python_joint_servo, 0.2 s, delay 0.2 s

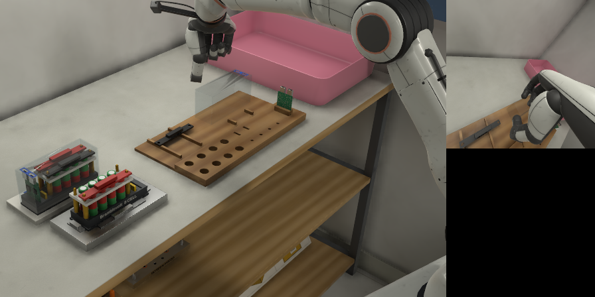R joints -11 37 66 -47 59 45, 839 74 933, 6 5 -100, 82 -57 2, 31, tips 22 30 159, 23 102 159, 9 61 105, -14 57 94, -30 55 84. Torso joints 393. Camera -343 787 1604, 70 -47 -54, -54 -84 4
arm.servo_j([-0.184, 0.643, 1.151, -0.818, 1.027, 0.786])
arm.gripper.move(0.031)
arm.move_thumb(0.022, 0.030, 0.159)
arm.move_index(0.023, 0.102, 0.159)
arm.move_middle(0.009, 0.061, 0.105)
arm.move_ring(-0.014, 0.057, 0.094)
arm.move_little(-0.030, 0.055, 0.084)
torso.move(0.393)

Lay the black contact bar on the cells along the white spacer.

arm.servo_j([-0.286, 0.736, 1.064, -1.024, 1.281, 1.098])
arm.gripper.move(0.029)
arm.move_thumb(0.023, 0.031, 0.157)
arm.move_index(0.023, 0.102, 0.158)
